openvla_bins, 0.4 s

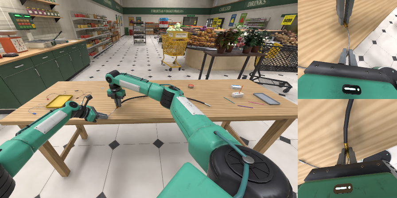R -213 42 814, 0 84 55, 96 15 -24, 11. L -281 112 750, 60 27 75, 63 42 -65, 9. Camera 526, 0 -84 -54

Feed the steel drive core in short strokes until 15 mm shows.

128 128 128 128 128 128 1 150 111 139 122 104 119 3
